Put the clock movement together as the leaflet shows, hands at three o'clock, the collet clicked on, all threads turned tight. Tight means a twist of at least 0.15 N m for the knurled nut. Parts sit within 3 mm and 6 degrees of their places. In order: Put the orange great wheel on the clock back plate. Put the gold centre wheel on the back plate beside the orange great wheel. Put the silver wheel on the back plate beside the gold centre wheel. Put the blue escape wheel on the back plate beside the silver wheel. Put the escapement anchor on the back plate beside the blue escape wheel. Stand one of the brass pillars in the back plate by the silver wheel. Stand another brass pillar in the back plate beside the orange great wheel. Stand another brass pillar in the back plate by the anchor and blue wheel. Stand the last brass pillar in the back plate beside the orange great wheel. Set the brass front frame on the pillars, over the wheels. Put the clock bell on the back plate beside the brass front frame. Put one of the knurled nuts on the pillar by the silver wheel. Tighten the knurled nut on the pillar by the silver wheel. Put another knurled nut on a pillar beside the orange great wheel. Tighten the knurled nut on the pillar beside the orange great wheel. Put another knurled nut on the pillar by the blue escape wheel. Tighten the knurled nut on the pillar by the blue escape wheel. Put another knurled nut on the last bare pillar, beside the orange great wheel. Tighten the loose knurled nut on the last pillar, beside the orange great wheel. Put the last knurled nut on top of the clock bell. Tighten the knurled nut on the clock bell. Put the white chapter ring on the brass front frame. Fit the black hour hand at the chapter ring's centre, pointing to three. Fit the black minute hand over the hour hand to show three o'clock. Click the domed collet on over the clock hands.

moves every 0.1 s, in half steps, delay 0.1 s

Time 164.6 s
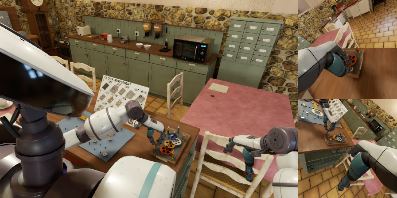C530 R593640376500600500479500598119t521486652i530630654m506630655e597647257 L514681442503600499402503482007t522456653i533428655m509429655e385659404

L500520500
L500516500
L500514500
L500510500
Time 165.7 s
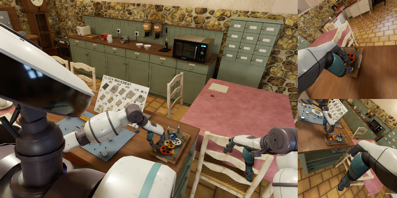C530 R593640376500600500479500598119t521486652i530630654m506630655e597647257 L514685442503600499402503482007t521456653i533428655m509429654e385661403

Lt500501500i500499500m500499500
Lm500499500
Lt500501500i500499499m500499499
Lt500501500i500498500m500498500
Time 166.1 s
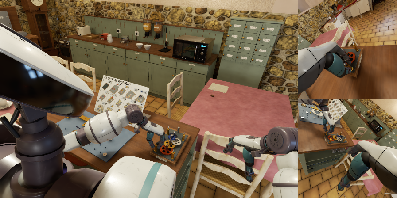C530 R593640376500600500479500598119t521486652i530630654m506630655e597647257 L514685442503600499402503482010t521457653i534427655m509428654e385661403

Lt500504500i500495500m500495500
Li500496500m500496500
Lt500502500
hold
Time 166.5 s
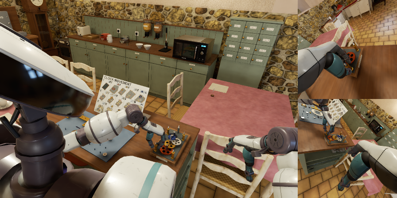C530 R593640376500600500479500598119t521486652i530630654m506630655e597647257 L514685442503600499402503482017t521461653i534423655m509423654e385661403

L500494500i500501500
L500482500
L497460503t500503500i500497500m500497500
L491440504500498500500t500507500i500493500m500493500
L473438517500494500500t500510500i500490500m500490500
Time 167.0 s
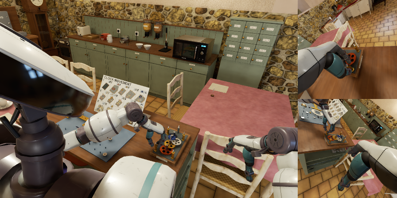C530 R593640376500600500479500598119t521486652i530630654m506630655e597647257 L514679443503600499402503481020t521462653i534422655m509422654e384658405

L446458532499490502500t500511500i500489500m500489500
L423480547498486501500t500508500
L411494554498484501500
L407500555499484502500
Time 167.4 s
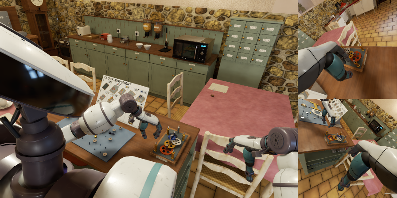C530 R593640376500600500479500598119t521486652i530630654m506630655e597647257 L504672449503600499403503475042t521473653i534411655m509410654e378656406

L407500555501484502500
L407500555501484502500
L407500555501484502500
L407500557501482502500
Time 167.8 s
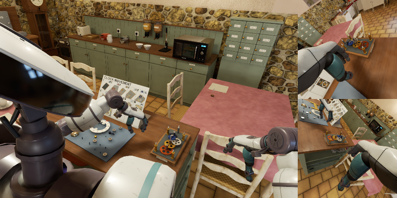C530 R593640376500600500479500598119t521486652i530630654m506630655e596647257 L484672461502600499407502463044t521474653i534409655m509409654e363653404

L407500557500482500500
L407500555500484500500
L407502555501484502500
L407500555501484502500
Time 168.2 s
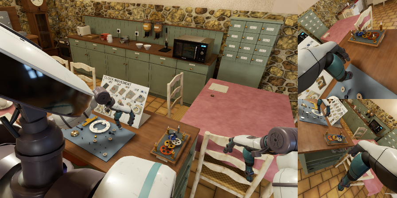C530 R593640376500600500479500598119t521486652i530630654m506630655e596647257 L461672474502600499413501451044t521474653i534409655m509409654e348648400

L409500555499482502500
L407500557501482502500
L407502557501484502500
L407500555501484502500e460474490
